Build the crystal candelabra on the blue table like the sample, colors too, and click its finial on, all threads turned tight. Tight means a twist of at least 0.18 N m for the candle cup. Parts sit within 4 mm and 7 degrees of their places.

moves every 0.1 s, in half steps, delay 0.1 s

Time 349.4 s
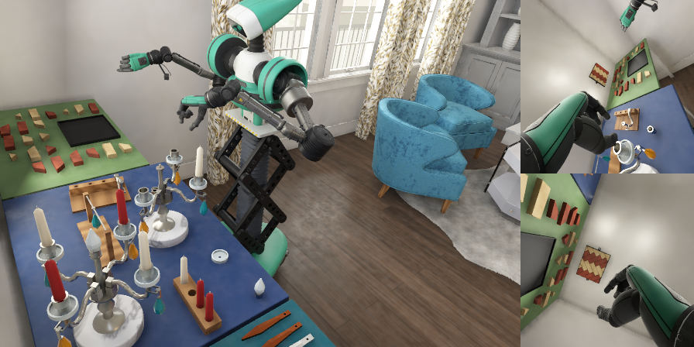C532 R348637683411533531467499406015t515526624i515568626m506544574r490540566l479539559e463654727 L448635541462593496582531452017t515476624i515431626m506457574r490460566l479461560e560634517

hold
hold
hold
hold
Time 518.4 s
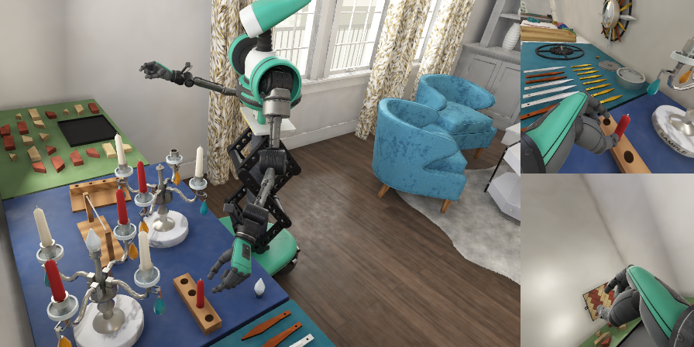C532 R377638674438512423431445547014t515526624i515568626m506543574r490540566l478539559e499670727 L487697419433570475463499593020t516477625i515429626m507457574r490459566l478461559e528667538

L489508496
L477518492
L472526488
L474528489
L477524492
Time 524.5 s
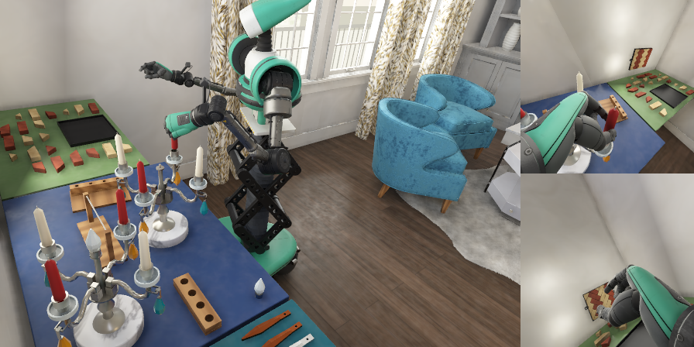C532 R377638674438512423431445547014t515526624i515568626m506543574r490540566l478539559e499670727 L440637528473572563593503536006t515468624i515439626m507455563r490458556l478459551e528663533

L498506499497500501500
L498510499
L500512500
L500512500
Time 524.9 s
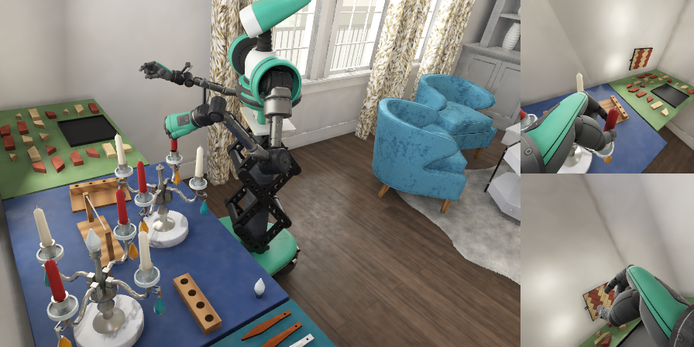C532 R377638674438512423431445547014t515526624i515568626m506543574r490540566l478539559e499670727 L440638527472573562593504536006t515468624i515439626m507455563r490458556l478459551e529664534

L500512500
L500510500
L500510500
L500510500
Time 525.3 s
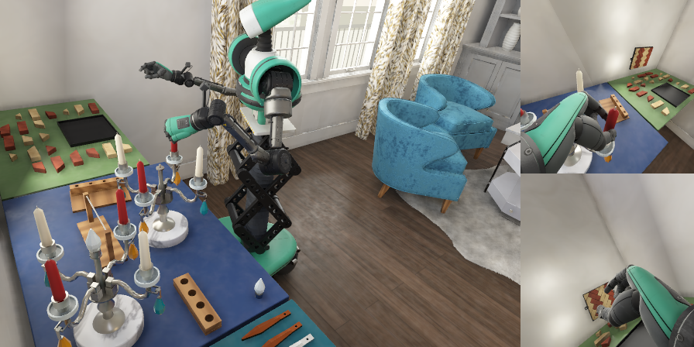C532 R377638674438512423431445547014t515526624i515568626m506543574r490540566l478539559e499670727 L439640527472573562593504536006t515468624i515439626m507455563r490458556l478459551e529665535

L500512500
L501512498
L501512498
L500510500
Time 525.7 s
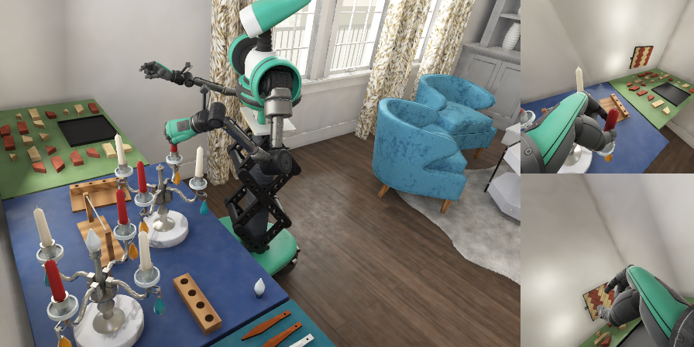C532 R377638674438512423431445547014t515526624i515568626m506543574r490540566l478539559e499670727 L439643527472573562593504536006t515468624i515439626m507455563r490458556l478459551e530666536

L502506501
L502502501
hold
hold
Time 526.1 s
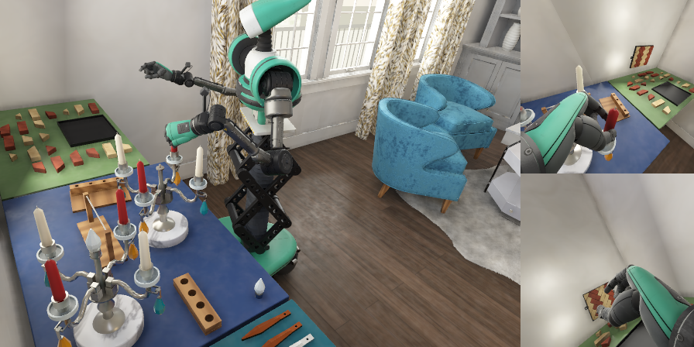C532 R377638674438512423431445547014t515526624i515568626m506543574r490540566l478539559e499670727 L440644527472573562593504536006t515468624i515439626m507455563r490458556l478459551e531666537

Lt501494499i501507498
Lt499500500i500501500
Lt500501500i500499500
Lt500501500i500498500
Lt500502500i500498500
Lt500502500i500497500
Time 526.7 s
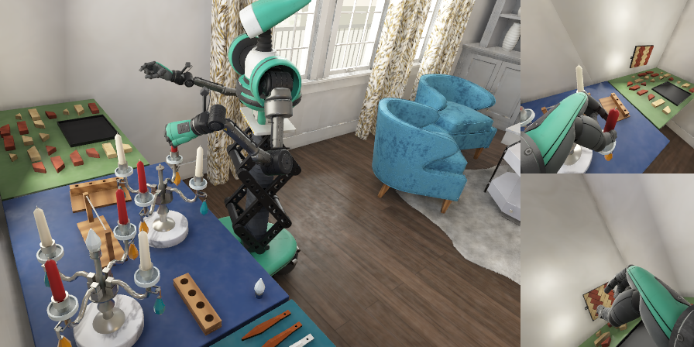C532 R377638674438512423431445547014t515526624i515568626m506543574r490540566l478539559e499670727 L440644527472573562593504536010t515471624i515437626m507455563r490458556l478459551e531666537

Lt500505500i500494500m500502503r500500503l500500502
Lt500503500m500502505r500501504l500501503
Lt500502500m499502507r501503504l501502506
Lm499500506r500501505l500501504
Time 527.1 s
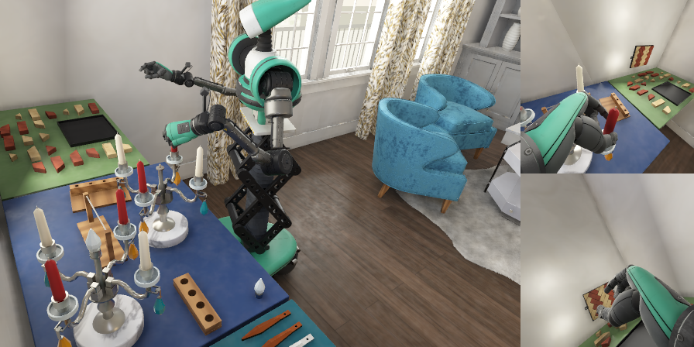C532 R377638674438512423431445547014t515526624i515568626m506543574r490540566l478539559e499670727 L440644527472573562593504536015t515475624i515431626m507457567r490459559l478459553e531666537

L501496496l500500503
L503488491m500500502r500499503
L505480485m500500502r500500502l501500502
L509478482m500500502r500500502
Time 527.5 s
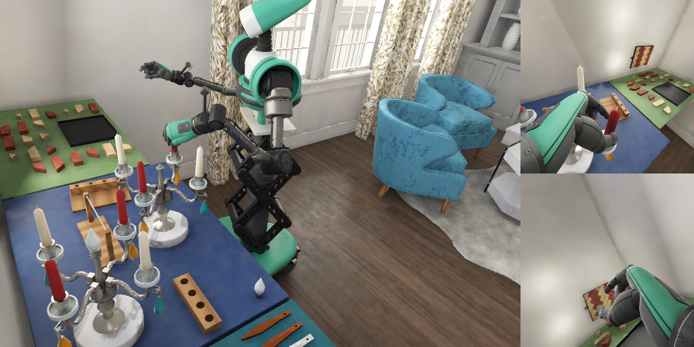C532 R377638674438512423431445547014t515526624i515568626m506543574r490540566l478539559e499670727 L440643526472573562593504536016t515475624i515430626m506457572r490459564l478460557e531666537

L509478482
L509478482m500499501r500500501l500501501
L508478484m500499501
L508478484
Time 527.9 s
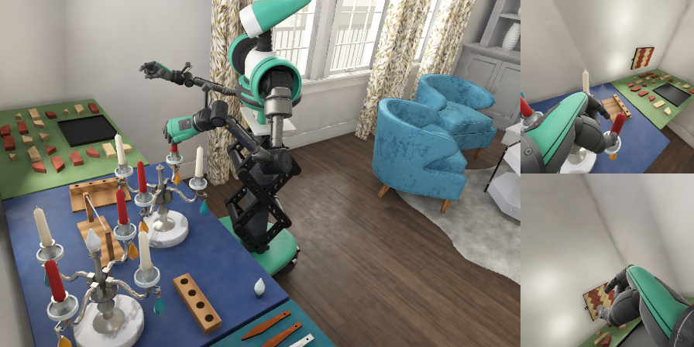C532 R377638674438512423431445547014t515526624i515568626m506543574r490540566l478539559e499670727 L442638522472573562593504536016t515475624i515430626m506457573r490459566l478461559e530663534

L505484487
L503492492
L501498498
hold
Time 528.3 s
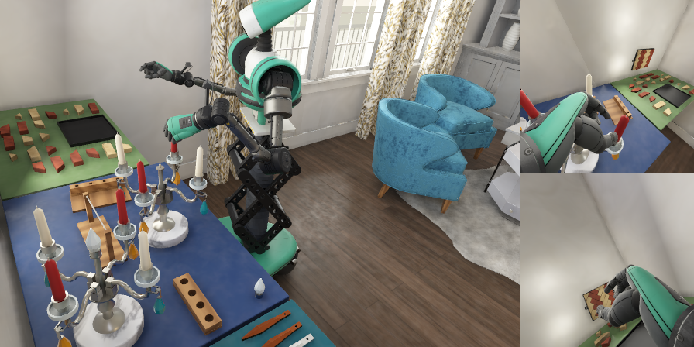C532 R377638674438512423431445547014t515526624i515568626m506543574r490540566l478539559e499670727 L443636520472573562593504536016t515475624i515430626m506457574r490459566l478461559e529662531

hold
L520490498496492499500t500505500i500496499
L544480494495484496500t500508500i500493499
L575474486491476495500
L596476474489472494500e556502509
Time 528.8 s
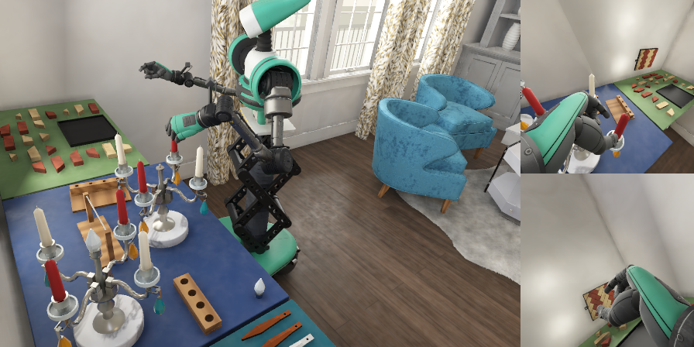C532 R376638674438512423431445547014t515526624i515568626m506543574r490540566l478539559e499670727 L446634520470575559591504541022t515479624i516427625m506456574r490459566l478461559e531662532

L608484464488468492500e576498514
L611494454488464492500e589492519
L608506447490464492500e592492528
L606518440490464492500e582498537
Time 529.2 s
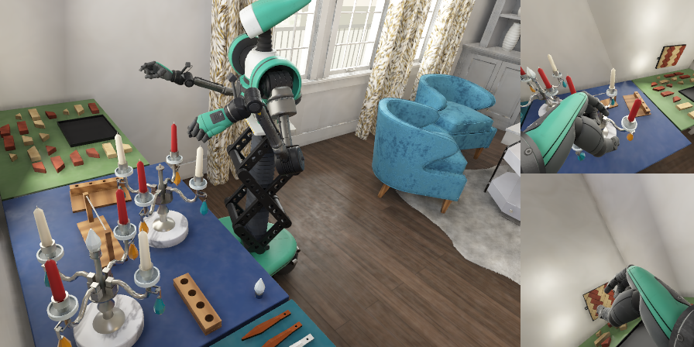C532 R377638674438512422431445547014t515526624i515568626m506543574r490540566l478539559e499670727 L466631513462580546580504560028t515483624i515423625m506456574r490459566l478461559e545662535

L599528435490464492500e559506544
L592536431491462490500e540514550
L585546426491462490500e529516550
L582554423493460491500
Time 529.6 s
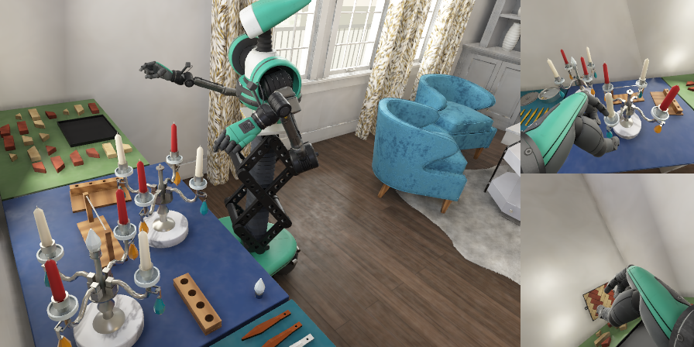C532 R377638674438512423431445547014t515526624i515568626m506543574r490540566l478539559e498670727 L486636500456585530562505578028t515483624i515423625m506456574r490459566l478461559e557663544

L576562423492460493500
L570566423494460494500
L564570421494458492500
L558574421496458492500
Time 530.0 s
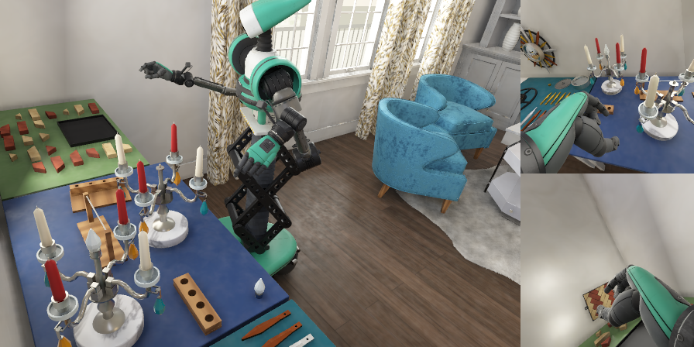C532 R377638674438512423431445547014t515526624i515568626m506543574r490540566l478539559e499670727 L502648484454588514540506592028t515483624i515423625m506456574r490459566l478461559e561666553

L551578421498458493500
L548582419498458493500
L543586420500456494500
L539588420500456494500
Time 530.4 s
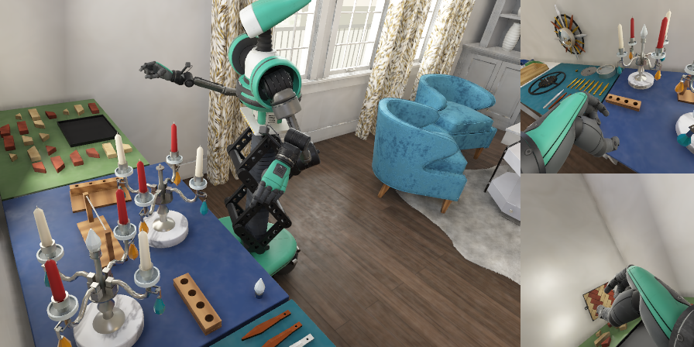C532 R377638674438512423431445547014t515526624i515568626m506543574r490540566l478539559e499670727 L513663468456590500512506599028t515483624i515423625m506456574r490459566l478461559e561669558

L532590420502454494500
L528590421504454495500
L523592421504454495500
L520592424504456495500
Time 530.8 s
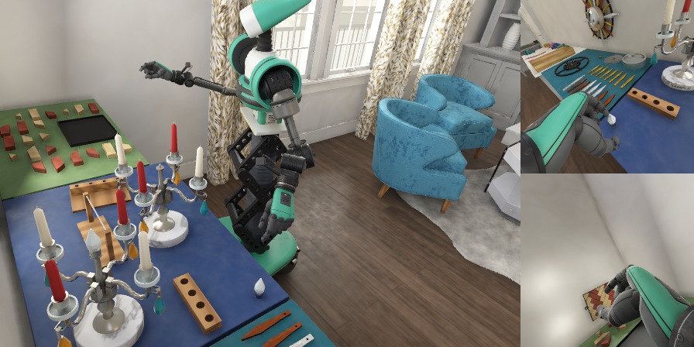C532 R377638674438512423431445547014t515526624i515568626m506543574r490540566l478539559e499670727 L520681452461592490482503598028t515483624i515423625m506456574r490459566l478461559e555671557

L515584433506462496500
L509570444506468496500
L504552459504474495500
L501536473501482496500
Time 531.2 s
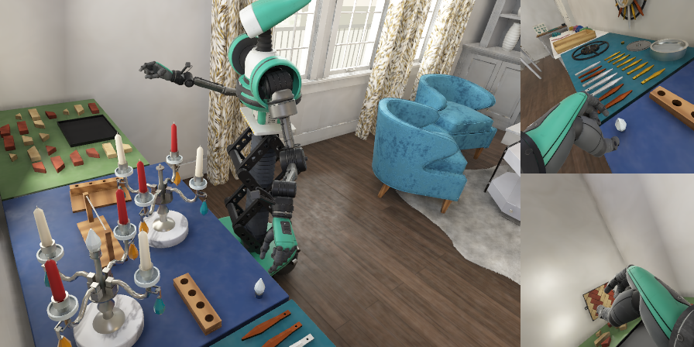C532 R377638674438512423431445547014t515526624i515568626m506543574r490540566l478539559e499670727 L524697439467593485458499591028t515483624i515423625m506456574r490459566l478461559e547671550

L498518487501490498500
hold
hold
hold
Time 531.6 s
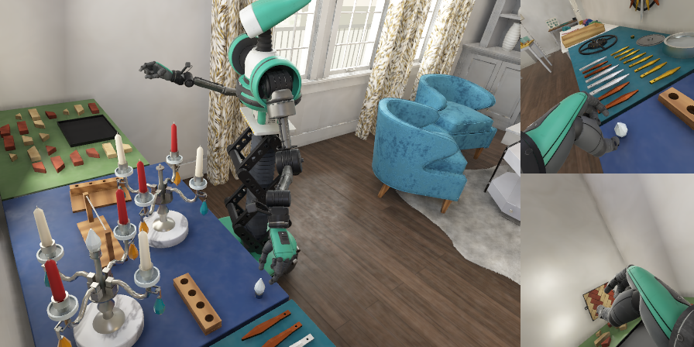C532 R377638674438512423431445547014t515526624i515568626m506543574r490540566l478539559e499670727 L524702435469594484450499587028t515483624i515423625m506456574r490459566l478461559e544671547

L495516496
L491532495
L487542493
L486542493
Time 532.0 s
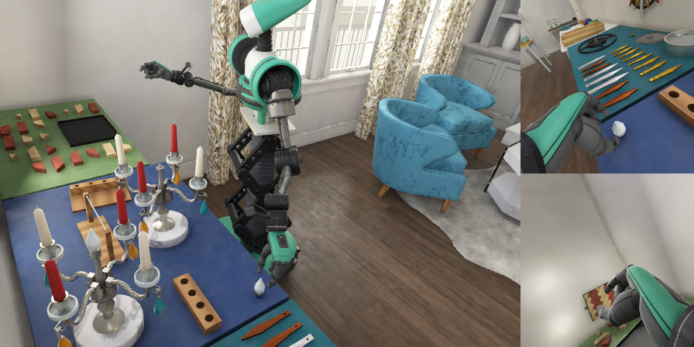C532 R377638674438512423431445547014t515526624i515568626m506543574r490540566l478539559e499670727 L523706435470594484450499587028t515483624i515423625m506456574r490459566l478461559e543671547

L487536493
L491528495e499500496
L494518498e501500496
L496512499
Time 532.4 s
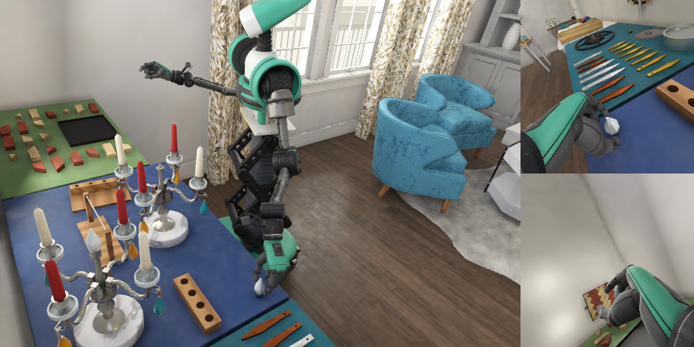C532 R377638674438512423431445547014t515526624i515568626m506543574r490540566l478539559e499670727 L520713433470594484450499587028t515483624i515423625m506456574r490459566l478461559e541671547

hold
hold
L500500500
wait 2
Lt500494500i500504500
hold
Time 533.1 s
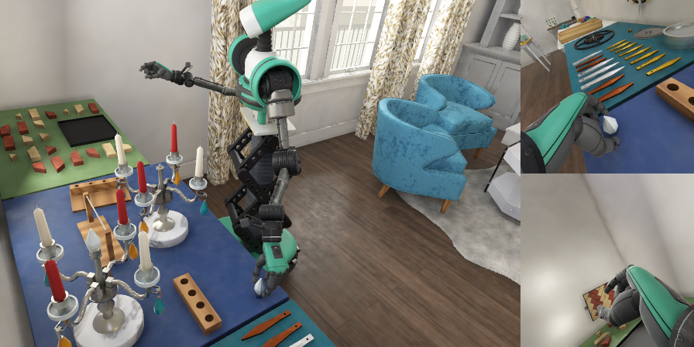C532 R377638674438512423431445547014t515526624i515568626m506543574r490540566l478539559e499670727 L520714433470594483450499587028t515483624i515423625m506456574r490459566l478461559e541671546

Lt500495500i500504500
Lt500496500i500503500
Lt500496500i500503500
Lt500496500i500503500
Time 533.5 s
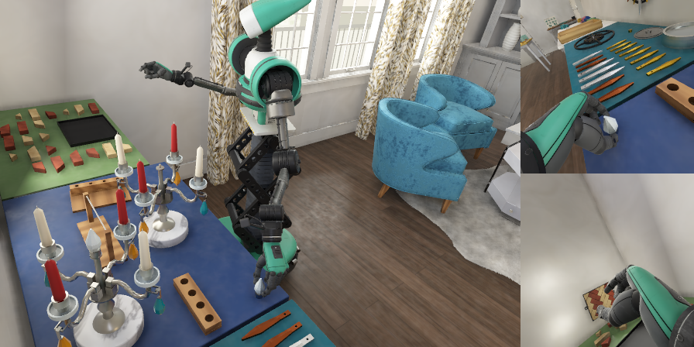C532 R377638674438512423431445547014t515526624i515568626m506543574r490540566l478539559e499670727 L520714433470594483450499587019t515476624i516428625m506456574r490459566l478461559e541671546

Lt500496500i500503500
Lt500496500i500503500
Lt500501500i499500500
Lt501490497i501508498m500500499r500500499l501500499
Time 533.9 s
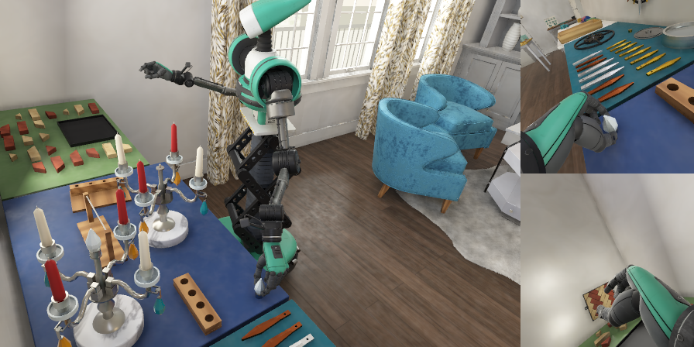C532 R377638674438512423431445547014t515526624i515568626m506543574r490540566l478539559e499670727 L520714433470594483450499587014t515473625i516430625m506456574r490459566l478461559e541671546

Lt501480494i502519495m500500497r500500497l501499497
Lt503472490i504526491
L500492500m500500497r500500497l501500497
L500482500t503473490i504526491m500500497r500500497l500500498
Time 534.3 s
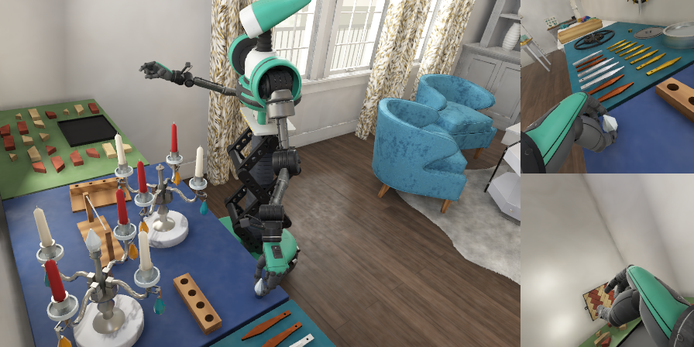C532 R377638674438512423431445547014t515526624i515568626m506543574r490540566l478539559e499670727 L520714433470594484450499587012t515471624i516432625m506456572r490459563l479460557e541671546

L495470502m500500497l500500498
L488462511500502500500m500500497r500500497l500500498
L476450521500510500500
L464436530501520498500t505474490i500526490m500500497r500499497l500499498
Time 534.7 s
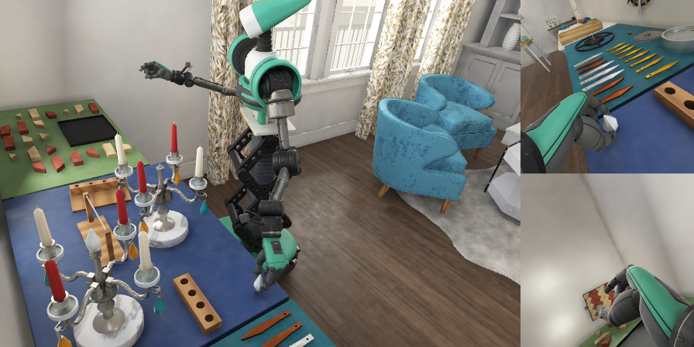C532 R377638674438512423431445547014t515526624i515568626m506543574r490540566l478539559e499670727 L519709434469594484450499587011t514470624i519432625m506456568r490460560l479460554e541671547

L451422536503528497500
L441412541503532497500t506474490m500500497l500499498
L434406543503536497500m500499498r500499499
L432406542503538499500e512484479
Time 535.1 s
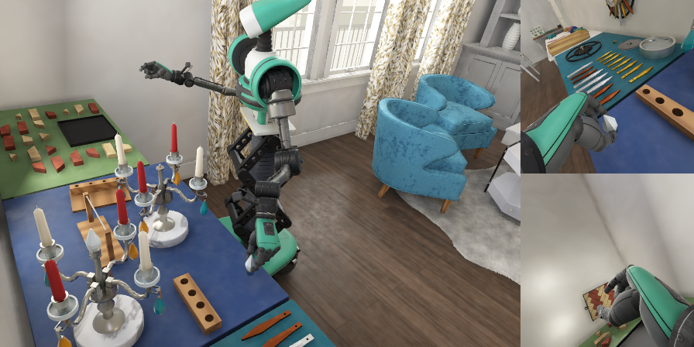C532 R377638674438512423431445547014t515526624i515568626m506543574r490540566l478539559e499670727 L510695441469594489465499594011t515470624i515432625m506456565r490459557l478459552e544671547

L430406541503538499500e509478469
L428406541504538499500t502473490m500499499r499499499l500499500
L424408541504538499500
L422408540504538501500
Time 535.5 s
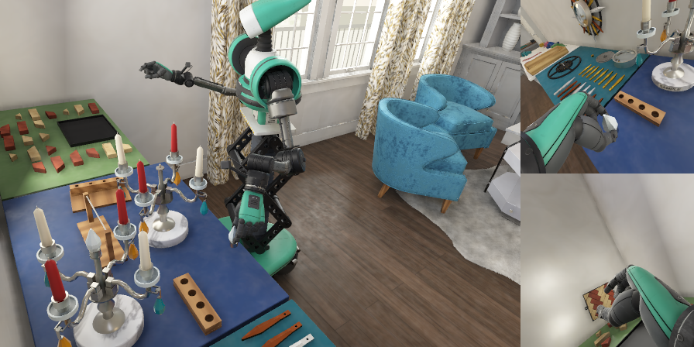C532 R377638674438512423431445547014t515526624i515568626m506543574r490540566l478539559e499670727 L497677449469595499490498599012t517470624i515432625m506455563r490458557l478459551e545667543

L420412540502538501500
L418414541502540501500
L415418542502540501500
L414422544503540503500t501473490
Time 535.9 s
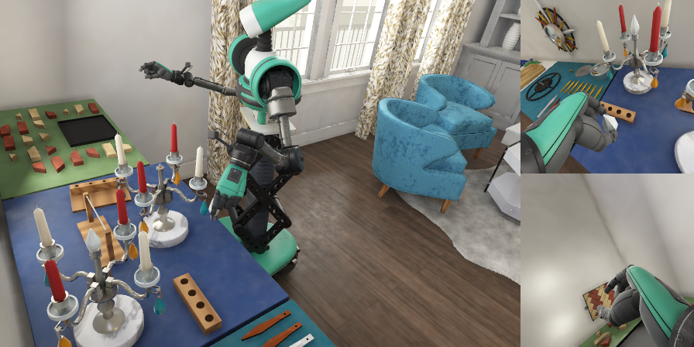C532 R377638674438512423431445547014t515526624i515568626m506543574r490540566l478539559e499670727 L481659458470595508516497599012t517470624i515432625m506454562r490457556l478458551e541662534

L411430549503540503500
L409436553501542504500
L407446560501542504500
L407458567501542504500
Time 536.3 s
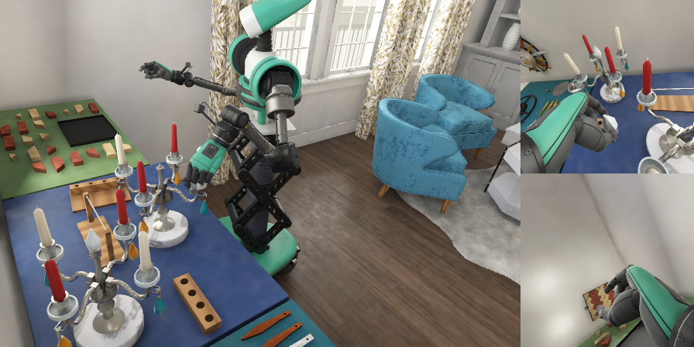C532 R377638674438512423431445547014t515526624i515568626m506543574r490540566l478539559e499670727 L463645468472595517543496590012t516470624i515432625m506454562r490457556l478458551e534654525

L408472576501542504500
L411486583500542506500e472488490
L423498581500538506500
L441508572500532506500t501474490
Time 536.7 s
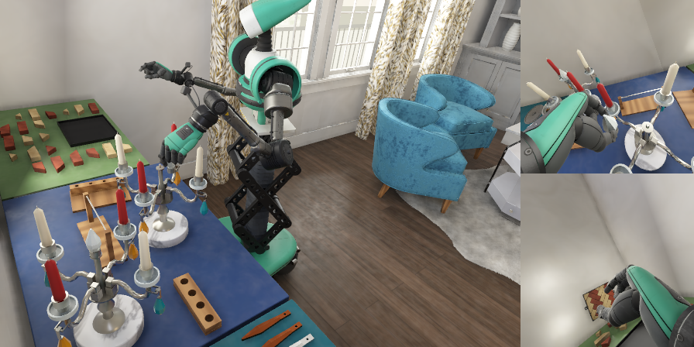C532 R377638674438512423431445547014t515526624i515568626m506543574r490540566l478539559e499670727 L445638482476594524567498574012t516470624i515432625m506454562r490457556l478458551e528649521

L459510557501526504500
L473510541499518504500
L485506524499510502500
hold
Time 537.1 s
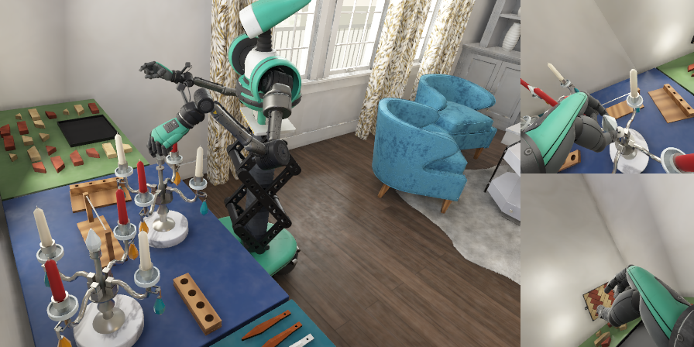C532 R377638674438512423431445547014t515526624i515568626m506543574r490540566l478539559e499670727 L436640494479594528580500561012t515470624i515432625m506454562r490457556l478458551e525650521

L499500504
L500498500
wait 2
L502502501499502502500
L502506501499504504500
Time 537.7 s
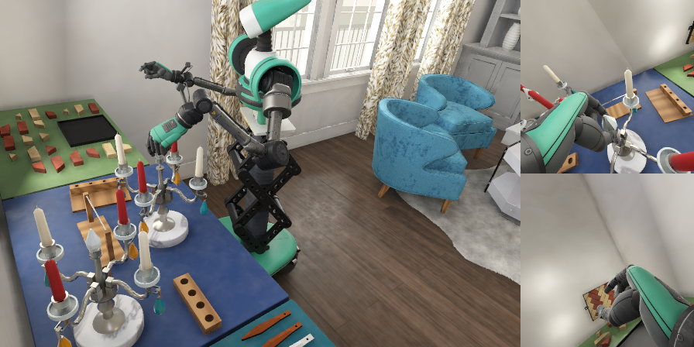C532 R377638674438512423431445547014t515526624i515568626m506543574r490540566l478539559e499670727 L435641496479594528581500559012t515470624i515432625m506454562r490457556l478458551e524651522

L501508503499504504500
L501508503
L500508500
L500510500
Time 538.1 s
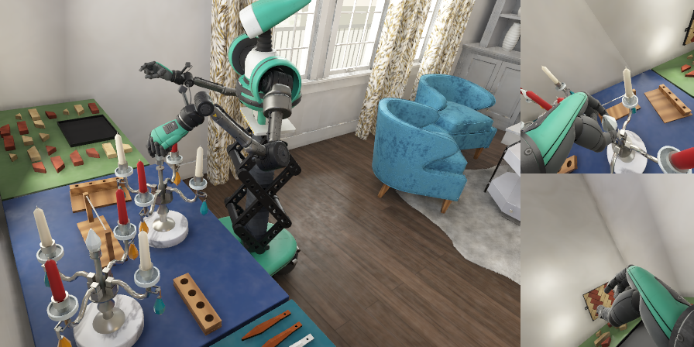C532 R377638674438512423431445547014t515526624i515568626m506543574r490540566l478539559e499670727 L435642496478593528582503557012t515470624i515432625m506454562r490457556l478458551e525652523

L500510500t501474490
L500510500
L500508500
L500508500
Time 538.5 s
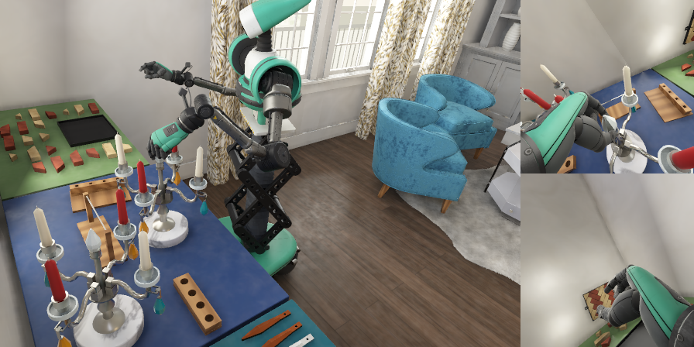C532 R377638674438512423431445547014t515526624i515568626m506543574r490540566l478539559e499670727 L435644496478593528582503557012t514470624i515432625m506454562r490457556l478458551e526653524

hold
hold
hold
hold
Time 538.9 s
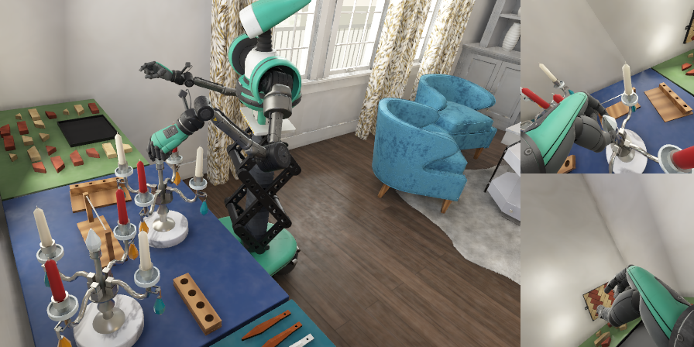C532 R377638674438512423431445547014t515526624i515568626m506543574r490540566l478539559e499670727 L435645496478593528582503558012t514470624i515432625m506454562r490457556l478458551e526654524

L500502500t503466485i506534485
L500506500t503465484i506535484
L500508500t503464484
L500510500t504465484i505536483
L498512499
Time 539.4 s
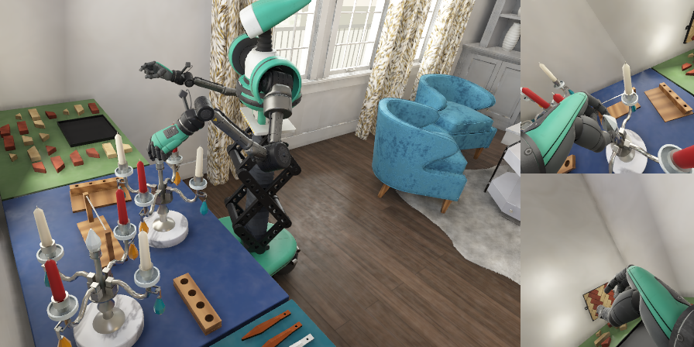C532 R377638674438512423431445547014t515526624i515568626m506543574r490540566l478539559e499670727 L435646496477593528582503558011t513470624i518432625m506454562r490457556l478458551e526654524

L499516497
L499518497
L499520497
L498522499
